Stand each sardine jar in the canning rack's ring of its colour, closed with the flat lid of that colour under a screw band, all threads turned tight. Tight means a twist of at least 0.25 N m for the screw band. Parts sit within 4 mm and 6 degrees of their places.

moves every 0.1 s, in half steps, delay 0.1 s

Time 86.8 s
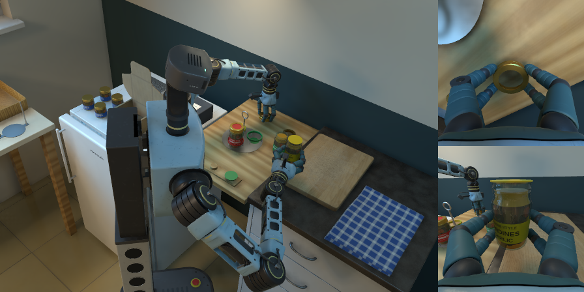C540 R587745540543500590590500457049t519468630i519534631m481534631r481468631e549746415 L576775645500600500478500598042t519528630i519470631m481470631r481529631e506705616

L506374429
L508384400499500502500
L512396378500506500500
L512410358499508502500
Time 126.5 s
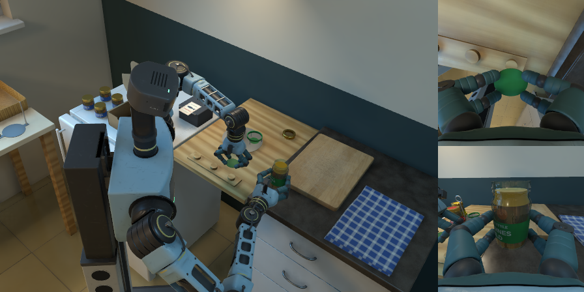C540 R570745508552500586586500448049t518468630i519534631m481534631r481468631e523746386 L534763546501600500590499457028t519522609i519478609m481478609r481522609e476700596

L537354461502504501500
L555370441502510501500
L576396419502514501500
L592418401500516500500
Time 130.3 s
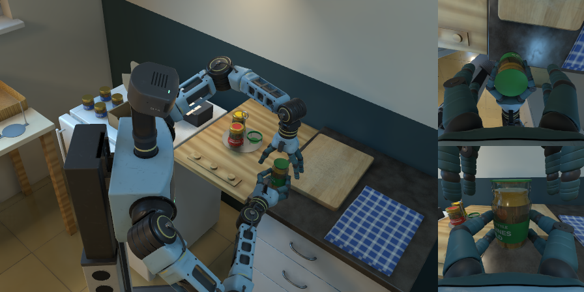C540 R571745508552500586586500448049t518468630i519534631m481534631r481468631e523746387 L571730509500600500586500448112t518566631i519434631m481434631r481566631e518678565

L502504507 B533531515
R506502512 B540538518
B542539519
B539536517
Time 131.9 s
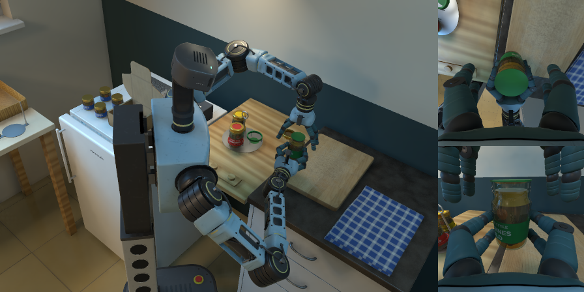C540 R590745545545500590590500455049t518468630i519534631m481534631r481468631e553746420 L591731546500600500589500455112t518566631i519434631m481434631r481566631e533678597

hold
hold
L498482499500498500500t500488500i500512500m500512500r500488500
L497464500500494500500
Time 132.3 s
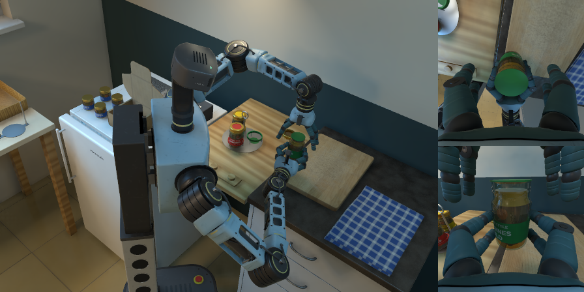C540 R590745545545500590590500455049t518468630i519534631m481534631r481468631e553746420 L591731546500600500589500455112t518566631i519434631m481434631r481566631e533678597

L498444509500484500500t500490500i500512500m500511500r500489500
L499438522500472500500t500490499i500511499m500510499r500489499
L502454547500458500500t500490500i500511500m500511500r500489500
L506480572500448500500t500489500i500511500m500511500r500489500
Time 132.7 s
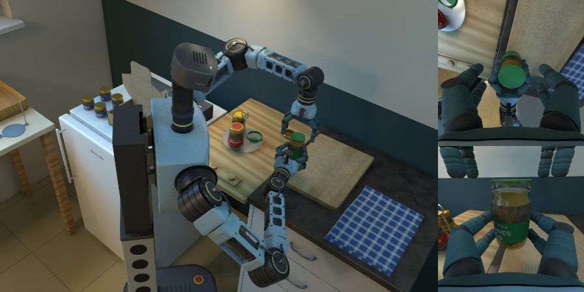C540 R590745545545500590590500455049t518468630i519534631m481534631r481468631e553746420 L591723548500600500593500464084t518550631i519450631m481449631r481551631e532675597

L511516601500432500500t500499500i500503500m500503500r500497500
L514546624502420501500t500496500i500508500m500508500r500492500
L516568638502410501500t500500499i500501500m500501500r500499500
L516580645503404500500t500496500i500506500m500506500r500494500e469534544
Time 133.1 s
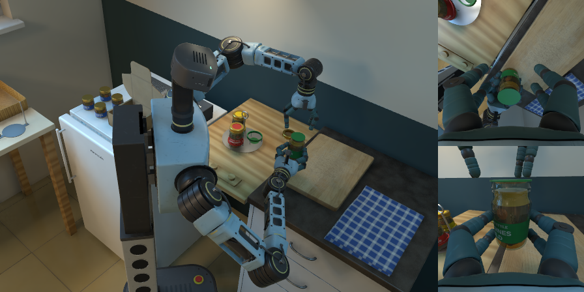C540 R590745545544500590590500456049t518468630i519534631m481534631r481468631e553746420 L593725563500600499600500499070t519544631i519458631m481457631r481543631e528677602

L516584648503400500500t500497500i500501500m500502500r500498500e471534538
L516586648503398500500t500497500i500505500m500505500r500495500e480534530
L516586648503396500500t500500499i500501500m500500499r500499500
L518588646501394498500t500499500i500499500
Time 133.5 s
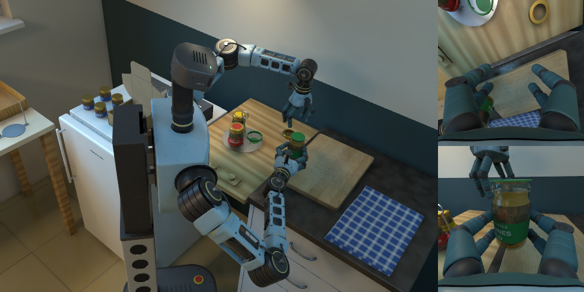C540 R590745545545500590590500455049t518468630i519534631m481534631r481468631e553746420 L596738586499600499587501550063t519540631i519461631m481461631r481539631e523682608

Ri499443464m499443463r499555464 L516594642503394500500i500498500m500499500r500501500
Ri499443464m499443463r499555464 L515600636503394500500
Ri499443464m499443463r499555464 L514610618503400500500
Ri499443464m499443463r499555464 L511616598503408500500
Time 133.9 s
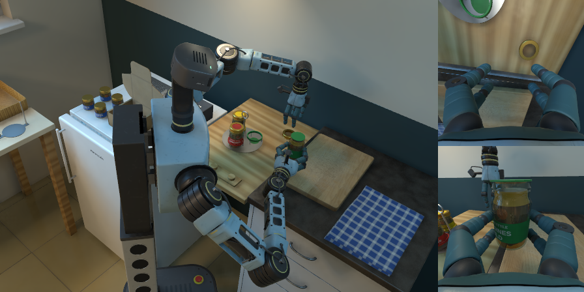C540 R590745545545500590590500455049t518468630i519534631m481534631r481468631e553746420 L599753608499600499546501589064t519540631i519460631m481460631r481539631e523689611

Ri499443464m499443463r499555464 L506606565501430498500
Ri499443464m499443463r499555464 L502590537502450497500
Ri499443464m499443463r499555464 L500568513502472497500
Ri499443464m499443463r499555464 L499548502
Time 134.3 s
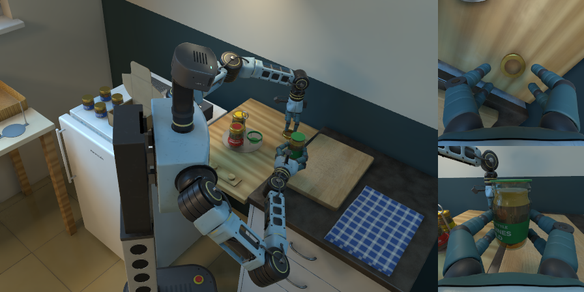C540 R590745545545500590590500455049t518468630i519534631m481534631r481468631e553746420 L601769619499600499510501599064t519540631i519460631m481460631r481539631e526696610

Ri499443464m499443463r499555464 L498528499
Ri499443464m499443463r499555464
Ri499443464m499443463r499555464
Ri499443464m499443463r498555464
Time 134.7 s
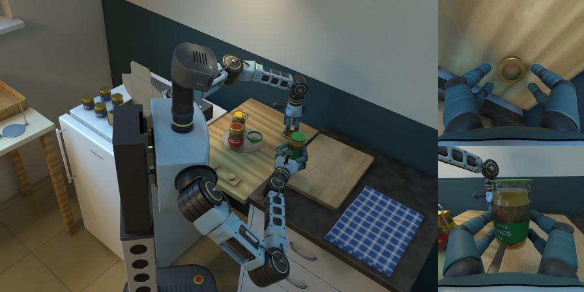C540 R590745545545500590590500455049t518468630i519534631m481534631r481468631e553746420 L601774619500600500507500600064t519540631i519460631m481460631r481539631e527699610

Ri498443464m498443463r498555464
Ri498443464m498443463r498555464
Ri498443464m498443463r498555464
Ri498443464m498443463r498555464
Ri498443464m498443463r498555464 L498496496
Ri498443464m498443463r498555464
Ri498443464m498443463r498555464 L499496494
Ri498443464m498443463r498555464
Ri498443464m498443463r498555464
Ri498443464m498443463r498555464
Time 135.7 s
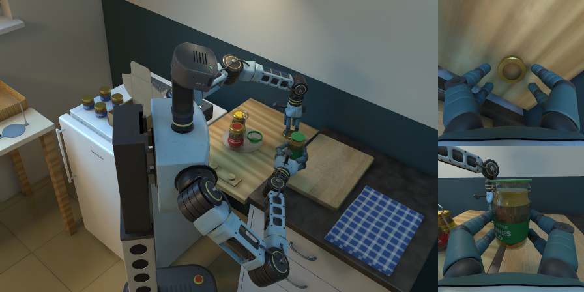C540 R590745545545500590590500455049t518468630i519534631m481534631r481468631e553746420 L601774619500600500507500600064t519540631i519460631m481460631r481539631e527699609

Ri498443464m498443463r498555464 L497498498
Ri498443464m498443463r498555464
Ri498443464m498443463r498555464 L497506498
Ri498443464m498443463r498555464 L497522500
Ri498443464m498443463r498555464 L497536500
Ri498443464m498443463r498555464 L499542502
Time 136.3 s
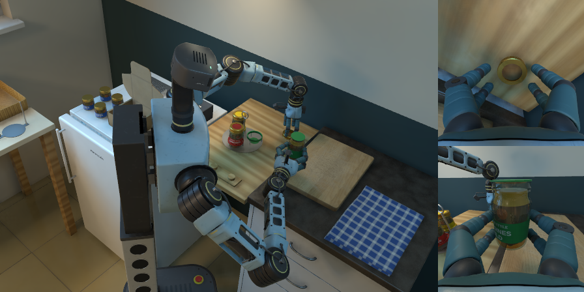C540 R590745545545500590590500455049t518468630i519534631m481534631r481468631e553746420 L601776619500600500507500600064t519540631i519460631m481460631r481539631e527700609

Ri498443464m498443463r498555464 L499536502
Ri498443464m498443463r498555464
Ri498443464m498443463r498555464
Ri498443464m498443463r498555464
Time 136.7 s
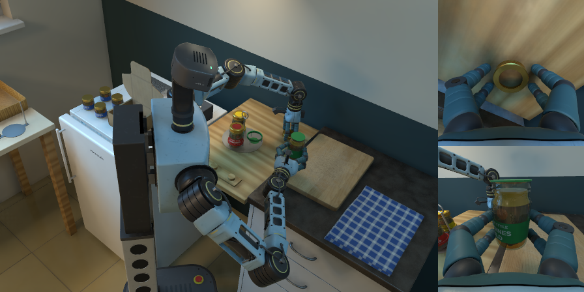C540 R590745545545500590590500455049t518468630i519534631m481534631r481468631e553746420 L601782620500600500507500600064t519540631i519460631m481460631r481539631e528703608

Rt501540481i498443464m498443463r498555464
Ri498443464m498443463r498555464
Ri498443464m498443463r498555464
Ri498443464m498443464r498556465 Lt500488500i500512500m500512500r500488500
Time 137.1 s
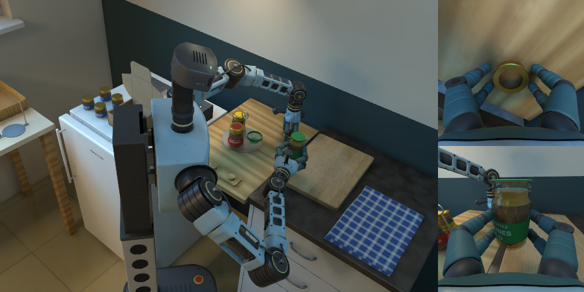C540 R590745545545500590590500455049t520468630i519534631m481533631r481468631e553746420 L601782620500600500507500600064t519540631i519460631m481460631r481539631e528703608

Ri498443464m498443464r498556465
Ri498443464m498443464r498556465 Lt500488500i500512500m500512500r500488500
Ri498443464m498443464r498556465 Lt500499500i500501500m500502500r500498500
Ri498443464m498443464r498556465 Lt500495498i500508498m500508498r500492498
Ri498443464m498443464r498556465 Lt500490497i500516496m500517496r500484496
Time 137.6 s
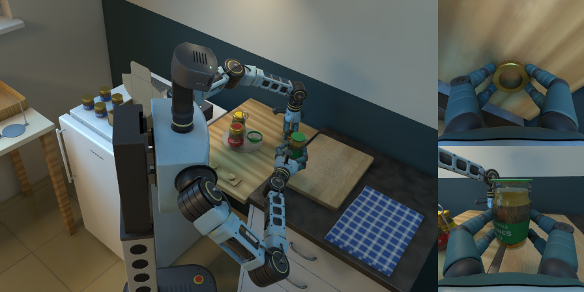C540 R590745545545500590590500455049t520468630i519534631m481533631r481468631e553746420 L601782620500600500507500600046t519530632i519468632m481468632r481531632e528703608

Ri498443464m498443464r498556465 Lt500487496i500521494m500521494r500480494
Ri498443464m498443464r498556465 Lt500488497
Ri498443464m498443464r498556465 Li500519495
Ri498443464m498443464r498556465 L498488496
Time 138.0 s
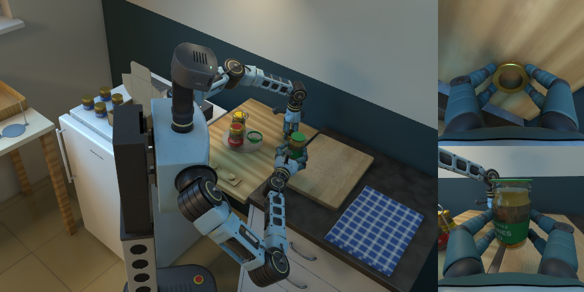C540 R590745545545500590590500455049t520468630i519534631m481533631r481468631e553746420 L601782620500600500507500600043t519529630i519470631m481470631r481529631e528703608

Ri498443464m498443464r498556465 L498472496
Ri498443464m498443464r498556465 L497444498502494501500
Ri498443464m498443464r498556465 L497412498502484501500e493456502
Ri498443464m498443464r498556465 L498380493500474500500
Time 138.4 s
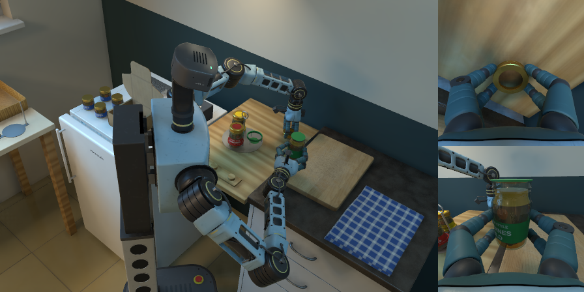C540 R590745545545500590590500455049t520468630i519534631m481533631r481468631e553746420 L601779620500600500506500600043t519528630i519470631m481470631r481529631e528701609

Ri498443464m498443464r498556465 L495356486500466500500
Ri498443464m498443464r498556465 L493346470500466500500
Ri498443464m498443464r498556465 L490346447500472500500
Ri498443464m498443464r498556465 L486358419499480502500
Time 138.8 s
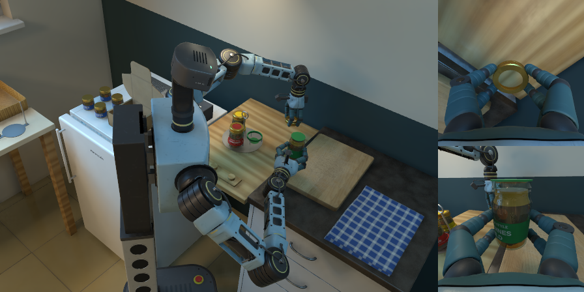C540 R590745545545500590590500455049t520468630i519534631m481533631r481468631e553746420 L601759618500600500491500600043t519528630i519470631m481470631r481529631e525692610

Ri498443464m498443464r498556465 L482376394499486502500
Ri498443464m498443464r498556465 L478396373
Ri498443464m498443464r498556465 L476412356e500450480
Ri498443464m498443464r498556465 L474422348
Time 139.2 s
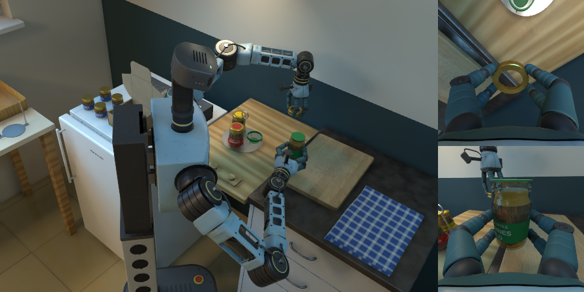C540 R590745545545500590590500455049t520468630i519534631m481533631r481468631e553746420 L599739605500600500482500598043t519528630i519470631m481470631r481529631e522683610

Ri498443464m498443464r498556465 L474428342
Ri498443464m498443464r498556465 L473430340497500500500
Ri498443464m498443464r498556465 L473432340493498500500
Ri498443464m498443464r498556465 L474434342488496499500
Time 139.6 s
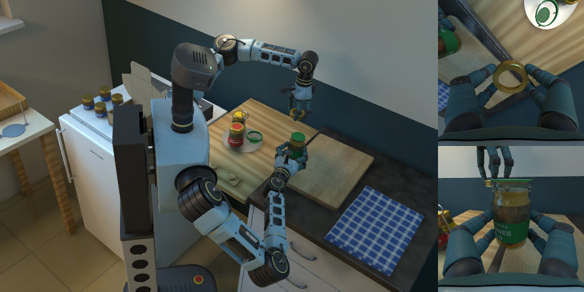C540 R590745545545500590590500455049t520468630i519534631m481533631r481468631e553746420 L596728582500600500481500598043t519528630i519470631m481470631r481529631e523676606

Ri498443464m498443464r498556465 L474438345486496499500
Ri498443464m498443463r498556464 L475448361486496499500
Ri498443464m498443463r498556464 L479464382484496498500
Ri498443464m498443464r498556465 L484488415484496498500
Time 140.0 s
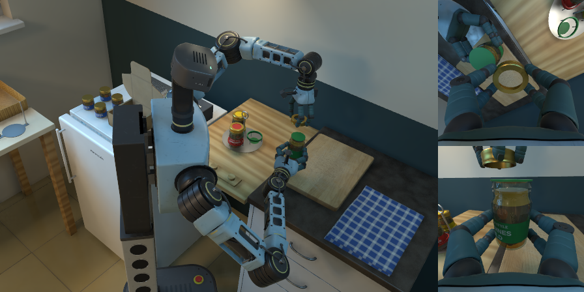C540 R590745545545500590590500455049t520468630i519534631m481533631r481468631e553746420 L592718558501600495479505598043t519528630i519470631m481470631r481529631e526671600

Ri498443464m498443464r498556465 L489512449484496498500
Ri498443464m498443464r498556465 L492530477484496498500
Ri498443464m498443463r498556464 L496534492485498496500
Ri498443464m498443463r498556464 L497530498487500498500
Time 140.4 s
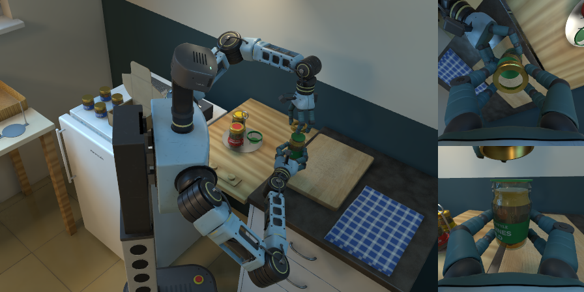C540 R590745545545500590590500455049t520468630i519534631m481533631r481468631e553746420 L590718548503599488477513596043t519528630i519470631m481470631r481529631e527671599

Ri498443464m498443463r498556464
Ri498443464m498443464r498556465
Ri498443464m498443464r498556465 L497502498498500499500
Ri498443464m498443463r498556464
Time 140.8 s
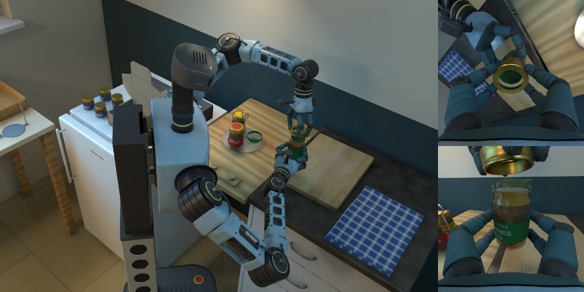C540 R590745545545500590590500455049t520468630i519534631m481533631r481468631e553746420 L590722547504598482477518595043t519528630i519470631m481470631r481529631e526673602

Ri498443464m498443463r498556464
Ri498443464m498443463r498556464
Ri498443464m498443463r498556464 L498502499
Ri498443464m498443463r498556464 L500508497500500497500e501498498
Ri498443464m498443463r498556464 L500512493
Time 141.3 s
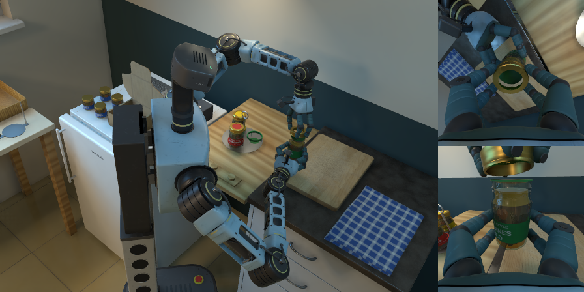C540 R590745545545500590590500455049t520468630i519534631m481533631r481468631e553746420 L590722547504598482477519595043t519528630i519470631m481470631r481529631e526674602

Ri498443464m498443463r498556464 L501510488
Ri498443464m498443463r498556464 L501506486504500501500
Ri498443464m498443463r498556464 L500504487513500502500
Ri498443464m498443463r498556464 L500504490524500505500
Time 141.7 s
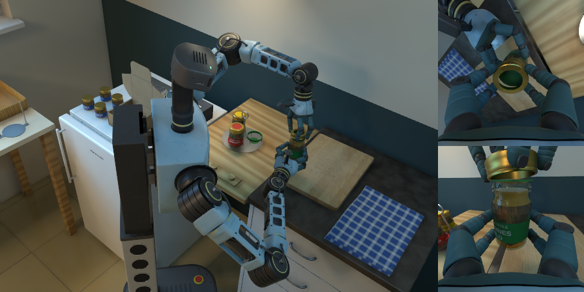C540 R590745545545500590590500455049t520468630i519534631m481533631r481468631e553746420 L591724546505598483477518596043t519529630i519470631m481470631r481529631e526673601

Rt499539482i498443464m498443463r498556464 L499506492528500506500
Ri498443464m498443463r498556464 L499508494527500508500
Ri498443464m498443463r498556464 L497510498519500504500
Ri498443464m498443463r498556464 L497508500513500502500
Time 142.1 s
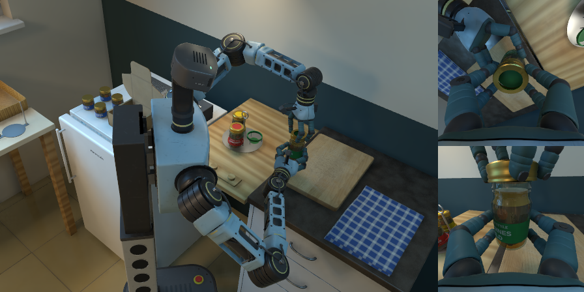C540 R590745544545500590590500455049t519468630i519534631m481533631r481468631e553746420 L591725545501600496476504597043t519529630i519470631m481470631r481529631e530671596

Ri498443464m498443463r498556464 L496506502
Ri498443464m498443463r498556464
Ri498443464m498443463r498556464
Rt500540482i498443464m498443463r498556464
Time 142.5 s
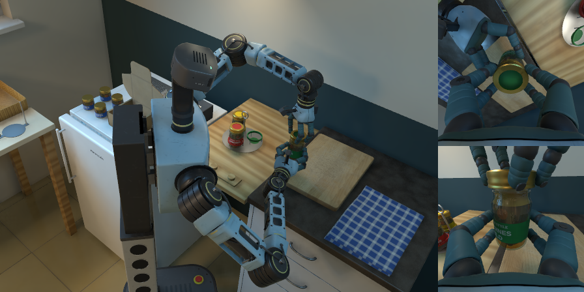C540 R590745545545500590590500455049t519468630i519534631m481533631r481468631e553746420 L591726546500600500476500597042t519529630i519470631m481470631r481529631e531670594

Ri498443464m498443463r498556464
Ri498443464m498443463r498556464
Ri498443464m498443463r498556464
Ri498443464m498443463r498556464
Ri498443464m498443463r498556464 L497500500
Ri498443464m498443463r498556464
Ri498443464m498443463r498556464
Ri498443464m498443463r498556464
Ri498443464m498443463r498556464 Lt499489498i501519495m501519495r501481495
Ri498443464m498443463r498556464 Li501519495m501519495r501481495
Ri498443464m498443463r498556464 Li501519495m501519495r501481495
Ri498443464m498443463r498556464 L497498500500504500500t499490498i501518495m501519495r501482495
Ri498443464m498443463r498556464 L497500500500528500500i501518495m501518495r501483495
Ri498443464m498443463r498556464 L497500500500556500500i501517496m501518496r501483496
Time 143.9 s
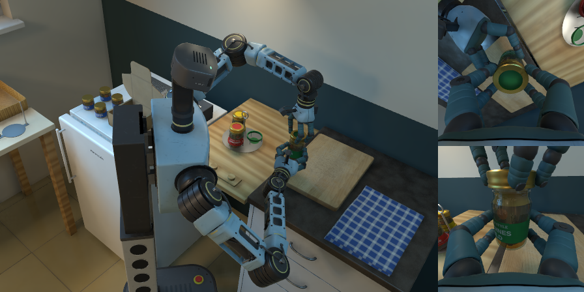C540 R590745545545500590590500455049t519468630i519534631m481533631r481468631e553746420 L591726546500600500477500597042t519529630i519470631m481470631r481529631e531670594

Ri498443464m498443463r498556464 L497500500500594500500t500491498i501516496m501517495r501484496
Ri498443464m498443463r498556464 L497500500500622500500i501516496m501517495r501484496
Ri498443464m498443463r498556464 L497500498500640500500t500491499i501516496m501517496r501484496
Ri498443464m498443463r498556464 L497500498500650500500i501516496m501517496r501484496e508518503
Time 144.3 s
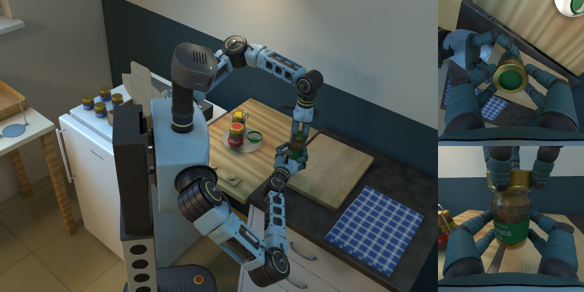C540 R590745545545500590590500455049t519468630i519534631m481533631r481468631e553746420 L591727546500600500525500597042t519529630i519470631m481470631r481530631e531672595

Ri498443464m498443463r498556464 L497500498500652500500i501516496m501517496r501484496
Ri498443464m498443463r498556464 L497500500500654500500i501515496m501516496r501484496
Ri498443464m498443463r498556464 L497500500500654500500i501515496m501516496r501484496
Ri498443464m498443463r498556464 L497500500500654500500i501515496m501516496r501484496
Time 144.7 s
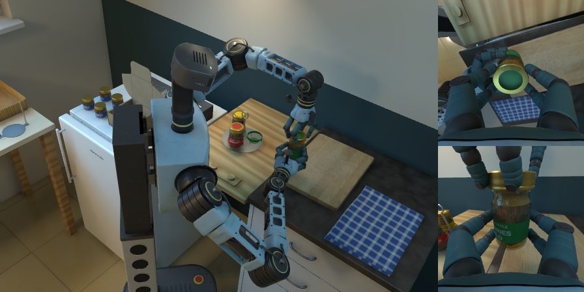C540 R590745545545500590590500455049t519468630i519534631m481533631r481468631e553746420 L591727546500600500587500549043t519529631i519470631m481470631r481530631e533675596

Ri498443464m498443463r498556464 L496500499500654500500i501515496m501516496r501484496
Ri498443464m498443463r498556464 L497500498500654500500i501515496m501516496r501484496e506516502
Ri498443464m498443463r498556464 L497500498500654500500i501515496m501516496r501484496
Ri498443464m498443463r498556464 L496500499500654500500i501515496m501516496r501484496
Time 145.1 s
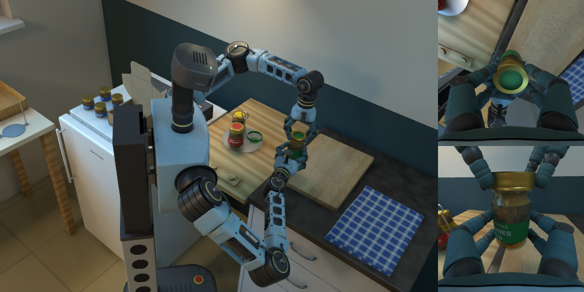C540 R590745545545500590590500455049t519468630i519534631m481533631r481468631e553746420 L591727546500600500595500469043t519529631i519470631m481470631r481530631e534679597

Ri498443464m498443463r498556464 L496500499500654500500i502515497m501516496r501484496
Ri498443464m498443463r498556464 L497500500500654500500i502515497m502516496r502484496
Ri498443464m498443463r498556464 L497500500500654500500i502515497m502516497r502484497
Ri498443464m498443463r498556464 L497500500500654500500i502515497m502516497r502484497e504514501
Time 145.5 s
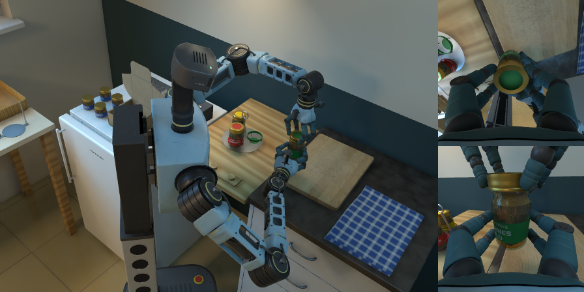C540 R590745545545500590590500455049t519468630i519534631m481533631r481468631e553746420 L591727546500600500542500409043t519529631i519470631m481470630r481530631e535681597

Ri498443464m498443463r498556464 L497500500500654500500t499491498i502515496m502515496r502484496
Ri498443464m498443463r498556464 L496500499500654500500i502514497m502515496r502483496
Ri498443464m498443463r498556464 L496500499500654500500i502514497m502515496r502483496
Ri498443464m498443463r498556464 L497500500500654500500i502514497m502515497r502483496
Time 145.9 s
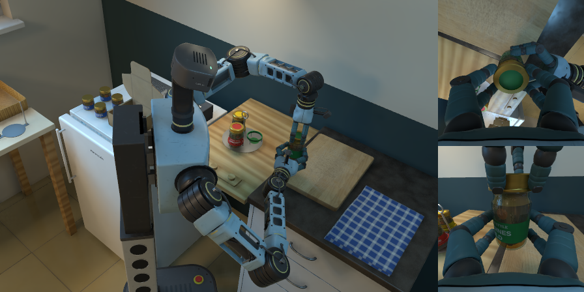C540 R590745545545500590590500455049t519468630i519534631m481533631r481468631e553746420 L591727546500600500463500407043t519529631i519471631m481471631r481530631e535683597

Ri498443464m498443463r498556464 L497500500500654500500i502514497m502515497r502484496e506510499
Ri498443464m498443463r498556464 L497500500500654500500i502514497m502515497r502484496
Ri498443464m498443463r498556464 L497500500500654500500i502514497m502515496r502484496
Ri498443464m498443463r498556464 L496500499500650500500i502515496m502515496r502484496
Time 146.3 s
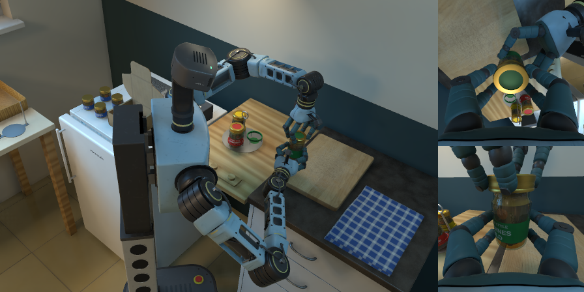C540 R590745545545500590590499455049t519468630i519534631m481533631r481468631e553746420 L591727546500600500407500464043t519529631i519470631m481470631r481530631e536685598

Ri498443464m498443463r498556464 L497500500500636500500i502515496m502516496r502484496
Ri498443464m498443463r498556464 L497500500500614500500i502515496m502516496r502484496
Ri498443464m498443463r498556464 L498500499500576500500i502515496m502516496r502484496
Ri498443464m498443463r498556464 Li502515496m502516496r502484496
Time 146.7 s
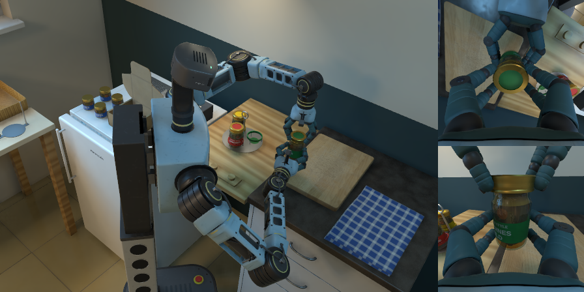C540 R590745545545500590590500455049t519468630i519534631m481533631r481468631e553746420 L591728546500600500406500533043t519529631i519470631m481470631r481530631e536688598

Ri498443464m498443463r498556464 Li502515496m502516496r502484496
Ri498443464m498443463r498556464 Li502515496m502516496r502484496
Ri498443464m498443463r498556464 L496498499i502515497m502516496r502484496
Ri498443464m498443463r498556464 Li502515497m502516496r502484496
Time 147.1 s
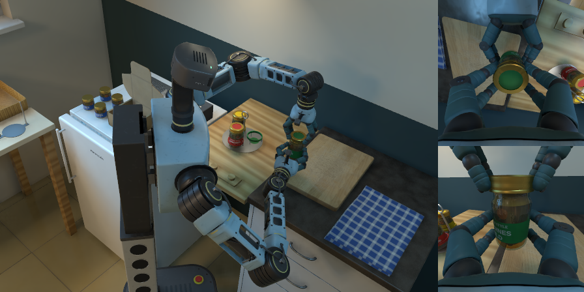C540 R590745545545500590590500455049t519468630i519534631m481533631r481468631e553746420 L591728546500600500410500544043t519529631i519470631m481470631r481530631e537688598

Ri498443464m498443463r498556464 Lt500493499i501511498m501512498r501488498
Ri498443464m498443463r498556464 Lt500498499i500504499m500504499r500496499
Ri498443464m498443463r498556464 Lt500501500i500499500m500499500r500501500
Ri498443464m498443463r498556464 Lt500503500i500497500m500497500r500503500
Ri498443464m498443463r498556464 L498500499501496498500t500505500i500496500m500496500r500505500
Ri498443464m498443463r498556464 L498500499501474498500t500508500i500494500m500494500r500507500
Ri498443464m498443463r498556464 L498498499500446500500t500506500i500494500r500505500e500492497
Ri498443463m498443463r498556464 L497498498500410500500t500503500i500497500m500497500
